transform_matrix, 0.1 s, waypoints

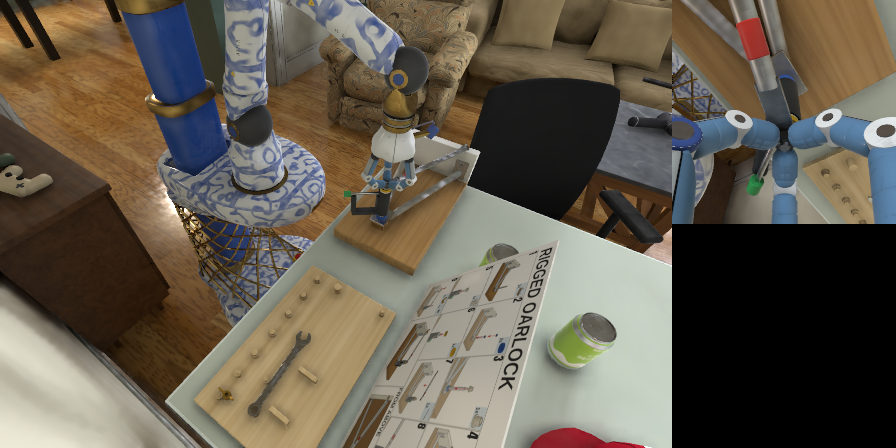R 434 2 915, 0 1 -100, 38 -92 -1, 10, tips 0 -12 133, 11 6 133, -11 7 133. Base. Camera 605 -555 1407, -32 60 -74, 87 49 2
matrix: 0.923 0.384 -0.003 0.434 0.384 -0.923 0.006 0.002 -0.001 -0.007 -1.000 0.915; gripper: 0.010; thumb: 0.000 -0.012 0.133; index: 0.011 0.006 0.133; middle: -0.011 0.007 0.133
base: 0.000 0.000 0.000

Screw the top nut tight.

matrix: 0.998 -0.055 -0.001 0.433 -0.055 -0.998 0.008 0.002 -0.001 -0.008 -1.000 0.915; gripper: 0.000; thumb: 0.000 0.003 0.121; index: -0.009 -0.005 0.114; middle: 0.009 -0.006 0.113
